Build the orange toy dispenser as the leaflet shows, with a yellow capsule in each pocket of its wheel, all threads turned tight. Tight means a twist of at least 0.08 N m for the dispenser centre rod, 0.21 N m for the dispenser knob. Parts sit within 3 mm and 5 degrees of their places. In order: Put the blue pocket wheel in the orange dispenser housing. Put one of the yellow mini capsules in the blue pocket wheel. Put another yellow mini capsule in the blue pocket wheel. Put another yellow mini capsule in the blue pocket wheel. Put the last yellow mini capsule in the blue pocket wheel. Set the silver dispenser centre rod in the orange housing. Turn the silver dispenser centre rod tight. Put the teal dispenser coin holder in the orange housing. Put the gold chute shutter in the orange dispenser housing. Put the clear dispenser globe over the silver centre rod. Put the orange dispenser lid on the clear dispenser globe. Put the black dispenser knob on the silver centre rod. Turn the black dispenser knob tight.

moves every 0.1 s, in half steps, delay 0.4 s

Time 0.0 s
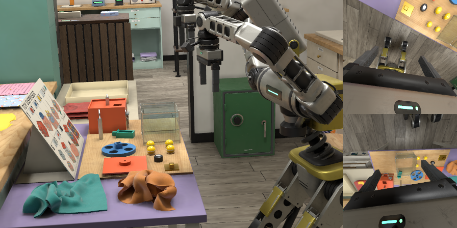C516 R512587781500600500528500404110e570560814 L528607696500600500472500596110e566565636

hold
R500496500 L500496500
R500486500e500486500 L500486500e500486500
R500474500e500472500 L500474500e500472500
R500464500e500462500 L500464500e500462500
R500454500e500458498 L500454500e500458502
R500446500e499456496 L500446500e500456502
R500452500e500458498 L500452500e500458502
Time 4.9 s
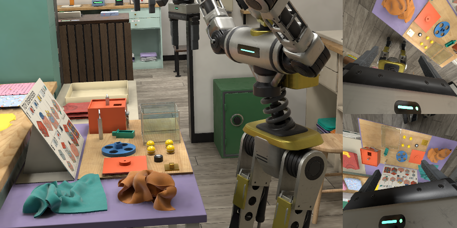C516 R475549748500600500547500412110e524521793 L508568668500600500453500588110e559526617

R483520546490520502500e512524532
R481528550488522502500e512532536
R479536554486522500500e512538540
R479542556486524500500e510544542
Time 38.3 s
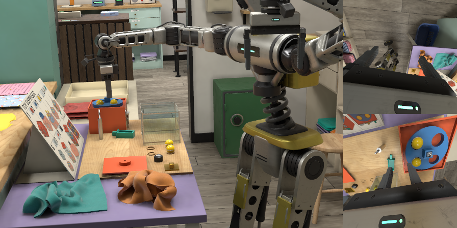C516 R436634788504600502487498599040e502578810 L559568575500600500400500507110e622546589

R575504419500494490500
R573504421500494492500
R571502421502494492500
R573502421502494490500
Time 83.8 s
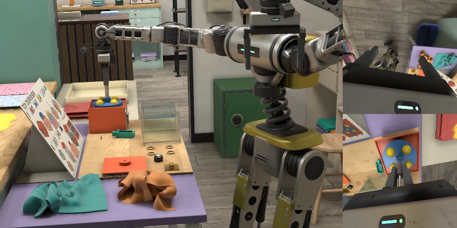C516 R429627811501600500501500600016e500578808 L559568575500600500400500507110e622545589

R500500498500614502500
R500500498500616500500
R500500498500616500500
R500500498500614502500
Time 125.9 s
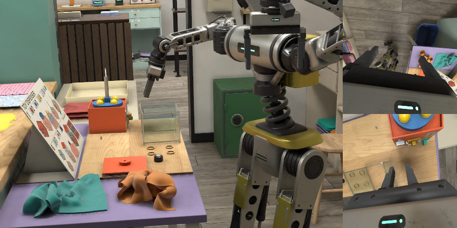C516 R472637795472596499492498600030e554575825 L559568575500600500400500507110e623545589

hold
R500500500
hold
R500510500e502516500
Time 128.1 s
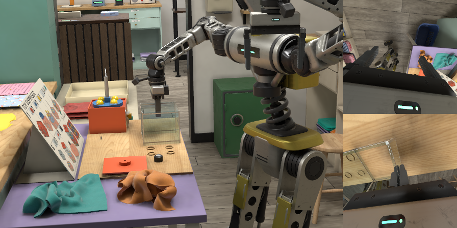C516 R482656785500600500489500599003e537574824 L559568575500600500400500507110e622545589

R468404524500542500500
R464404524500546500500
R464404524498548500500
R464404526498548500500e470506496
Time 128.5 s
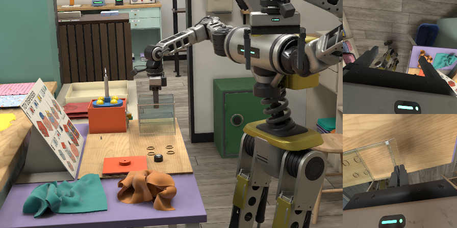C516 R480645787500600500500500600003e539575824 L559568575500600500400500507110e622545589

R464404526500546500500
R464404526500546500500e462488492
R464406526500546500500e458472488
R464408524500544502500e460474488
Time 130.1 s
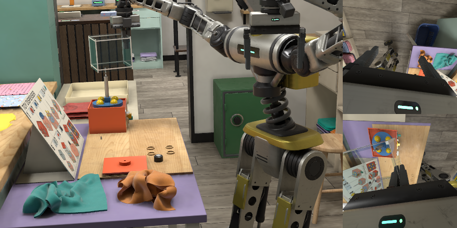C516 R452592807501600500596499529003e518562817 L559568575500600500400500507110e622545589

R488574510500516502500
R492548506500510502500
R496520502
hold
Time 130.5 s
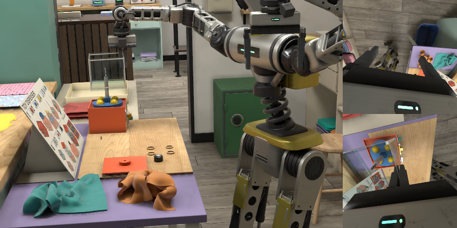C516 R448610810501600500599499513003e519560817 L559568575500600500400500507110e622545589

R500498500
hold
hold
R500502500498500502500
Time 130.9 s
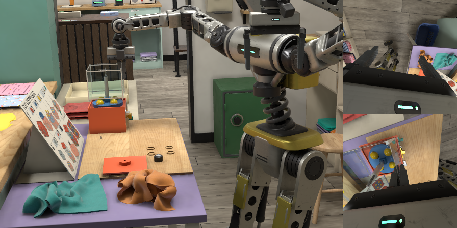C516 R446622811500600500600500504003e518563817 L559568575500600500400500507110e622545589

R498506500496500504500
R500506500496500506500
R502504500
R502504502498502504500
R502508502496500504500
R500508502
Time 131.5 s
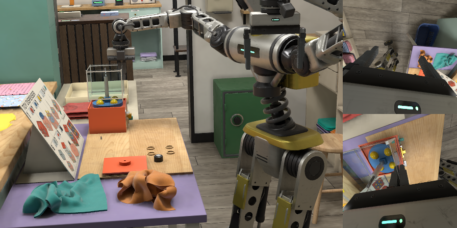C516 R446623811499600498600501504003e518562817 L559568575500600500400500507110e622545589

R500508500500500502500
R500508500
R500508500
R500508500
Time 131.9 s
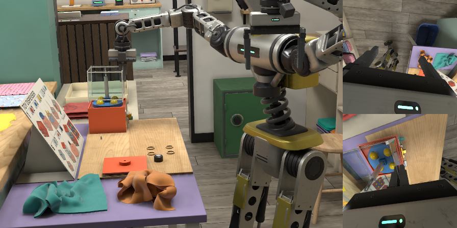C516 R446625812497600496600503504003e520561818 L559568575500600500400500507110e622545589

R500508500
R500508498
R500506500
R504504504
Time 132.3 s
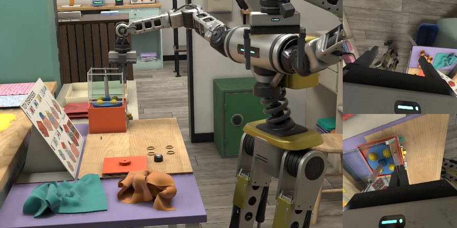C516 R446627812497600496600504504003e520561818 L559568575500600500400500507110e622545589

R504502506
R502500502502500500500
R500500498506500496500
R498504498506500494500
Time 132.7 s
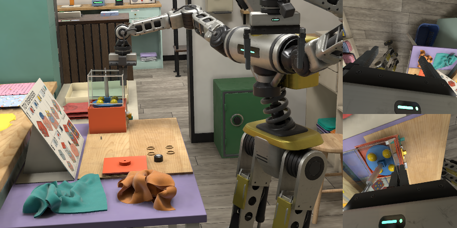C516 R446629812496600496600504504003e519562818 L559568575500600500400500507110e622545589

R498506498504500496500
R498506498502500498500
R498504498
R498502498
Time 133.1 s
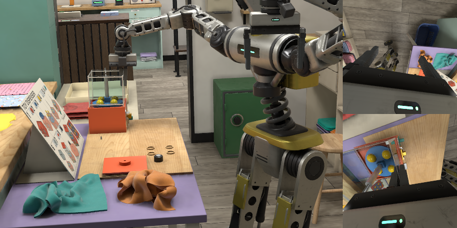C516 R446629812498600498600502504003e519562818 L559568575500600500400500507110e622545589

hold
hold
R500502500500500500521
hold
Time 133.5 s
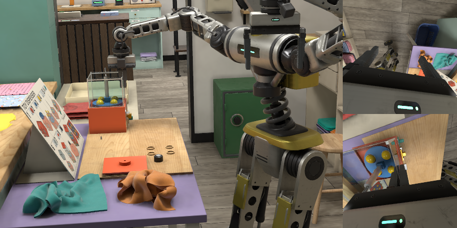C516 R446631812500600500600500503003e517564817 L559568575500600500400500507110e622545589

hold
hold
R500494500
R500476500
R500454498
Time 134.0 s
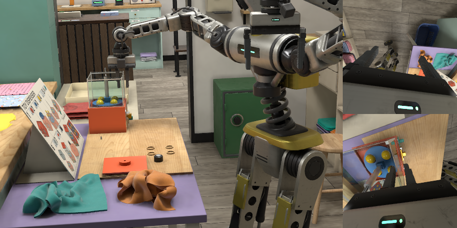C516 R446631812500600500600500503024e517564817 L559568575500600500400500507110e622545589

R500430498
R500416492500496500500
R502432470500490500500
R507458442500482500500
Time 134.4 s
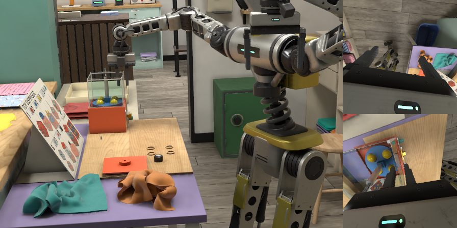C516 R446627812500600500600500504024e517563817 L559568575500600500400500507110e622545589

R507482416500472500500
R507500402500466500500e478530496
R507516398500466498500
R507528398500468500500
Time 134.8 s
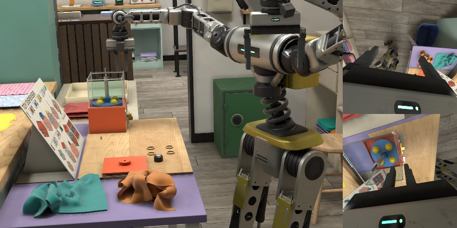C516 R446612807500600500600500509024e518561817 L559568575500600500400500507110e622545589

R509538402500468500500
R509544404498468500538
R507546404498468500500
R507546404500470500500
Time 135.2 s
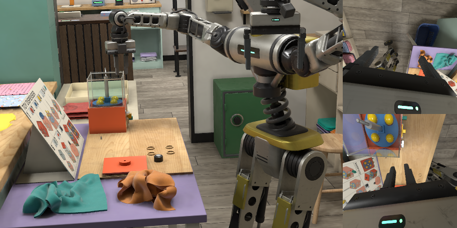C516 R448613786500600500595500533024e514567816 L559568575500600500400500507110e622545589

R507546404500470500500
R507546406500468500500e459552452
R509546406500468500500e461538450
R509546404498470500500e463532448
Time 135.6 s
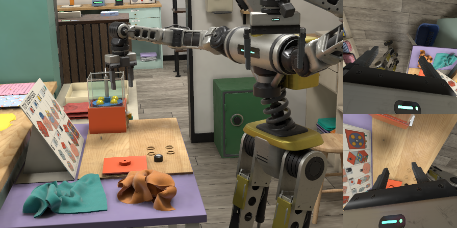C516 R450623765500600500584500554062e504582811 L559568575500600500400500507110e622545589

R509548404498470500500e463532442
R507546406500468500500e465536436
R507546406500468500500
R507546404500470500500
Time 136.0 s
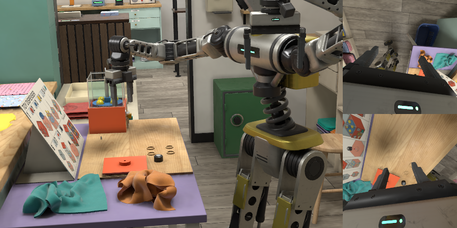C516 R451633744500600500569500573062e495595800 L559568575500600500400500507110e622545589

R507546404498470500500
R507544406498468500500
R509544408500468500500
R509542412500472502500
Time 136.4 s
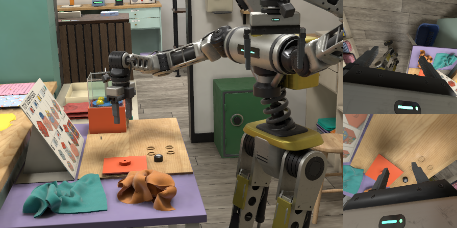C516 R453643723500600500550500587062e487603786 L559568575500600500400500507110e622545589

R507534430500478502500
R503522454498484500500
R500510478498492500500
R502504494
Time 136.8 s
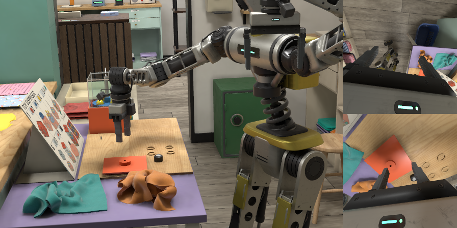C516 R454653702501600500528499596062e482610769 L559568575500600500400500507110e622545589

hold
hold
R500514500
R500530500
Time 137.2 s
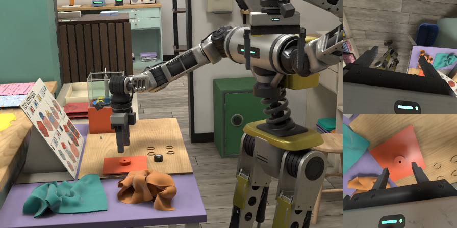C516 R455657694500600500518500598062e482612760 L559568575500600500400500507110e622545589

R500544500
R498550500
R500546500
R500534500
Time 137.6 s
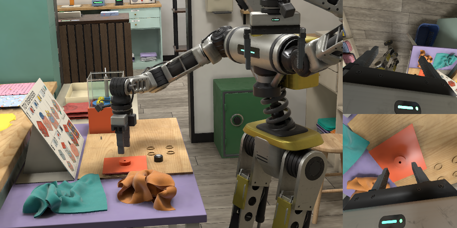C516 R455659693500600500518500598062e482613760 L559568575500600500400500507110e622545589

R500518500
hold
hold
R500500500500500500460
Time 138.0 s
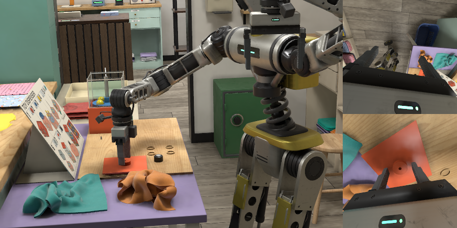C516 R455669694500600500518500598062e484616760 L559568575500600500400500507110e622545589

R500500500500500500460
R500500500500500500460
R500500500500500500462
hold
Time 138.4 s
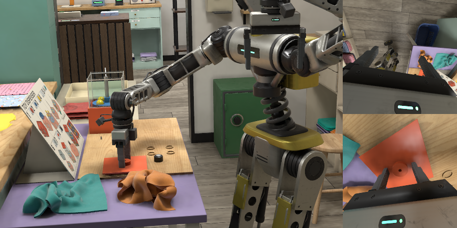C516 R455671694500600500518500598062e484617760 L559568575500600500400500507110e622545589

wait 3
R498480508500504500500
R496458522500510500500
R487440546500518500500
R483430570500526500500
R481428582500532500500
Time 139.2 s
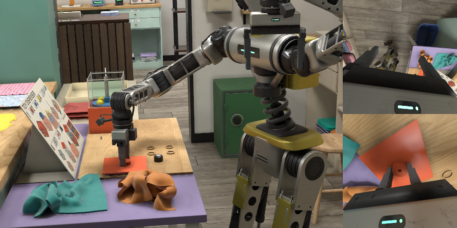C516 R455671694500600500518500598038e484617760 L559568575500600500400500507110e622545589

R481430584500534500500
R481430584500534500500
R481430586500534500500e509454564
R481430586500532500500e509446560
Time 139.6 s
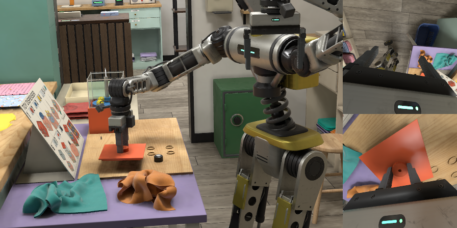C516 R453659703500600500531500595038e483612768 L559568574500600500400500507110e622545589

R481428584500532500500e513452554
R481430584500534498500e515456548
R481430584500534498500e517452546
R479430584502532500500e520448544
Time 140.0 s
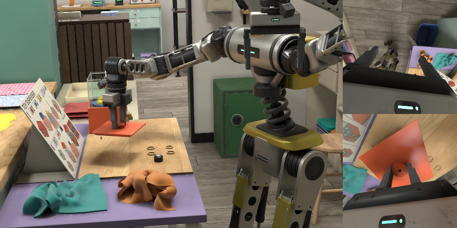C516 R449644722500600500554501584038e485604783 L559568575500600500400500507110e622545589

R481430584502532500500
R481430584500534500500
R479432586500534500500
R479440590500536500500
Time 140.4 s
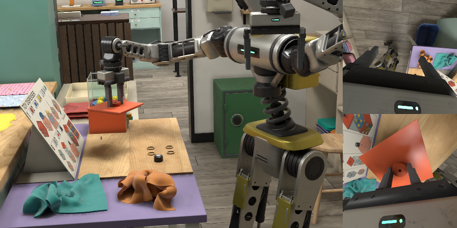C516 R445631738500600499572500570038e489593794 L559568575500600500400500507110e622545589

R479450596500538500500
R479460600502538500500e518476520
R477466602502540500500e516472518
R475474604500542500500e512474514
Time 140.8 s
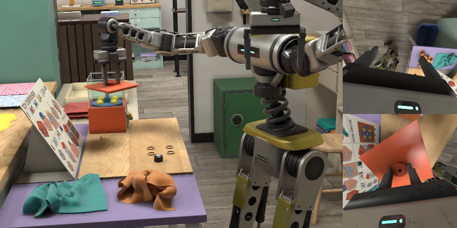C516 R440614759500600500588500547038e493585801 L559568575500600500400500507110e622545589

R475482606500542502500e506482508
R475492606502540502500e502488500 Le500500502
R477498602502538500500
R481506580502532500500
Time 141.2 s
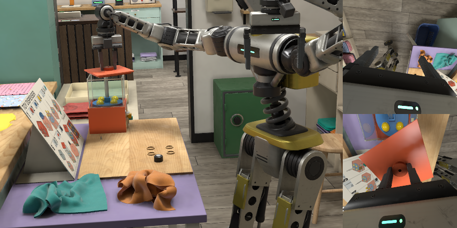C516 R436605778500600500597500523038e496580805 L559568575500600500400500507110e622545589

R487512552502522500500
R494510526
hold
hold
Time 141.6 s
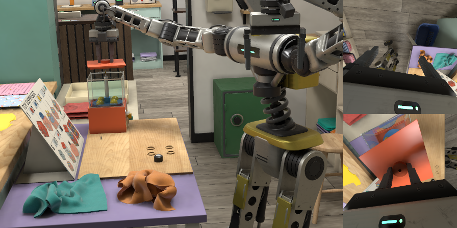C516 R431602804500600499599500488038e496577805 L559568575500600500400500507110e622545589

R500498500500502500500
R500498500
hold
hold
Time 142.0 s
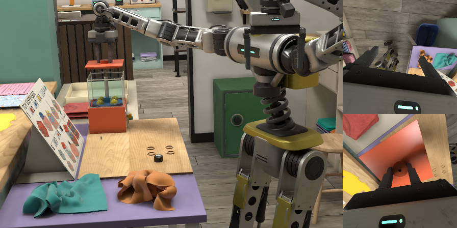C516 R429604811500600500598500478038e495576804 L559568575500600500400500507110e622545589

hold
R500498498
hold
R500496498
hold
R500498500
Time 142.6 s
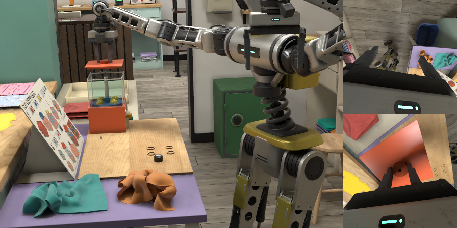C516 R429604811500600500597500477038e495576804 L559568575500600500400500507110e622545589

hold
R500502500
R500506500
R500508500
R502508500
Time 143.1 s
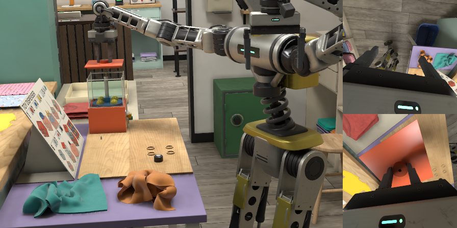C516 R429604811500600500597500477038e495576804 L559568575500600500400500507110e622545589

R502510500
R500510500
R500510500
R500508500
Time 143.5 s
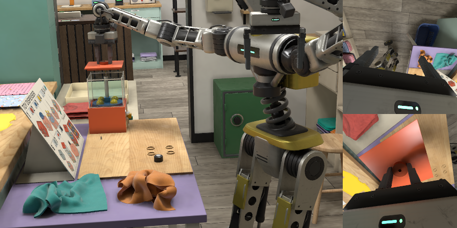C516 R429606811500600500597500477038e495577804 L559568575500600500400500507110e622545589

R502508500
R502510500
R500510500
R500510500
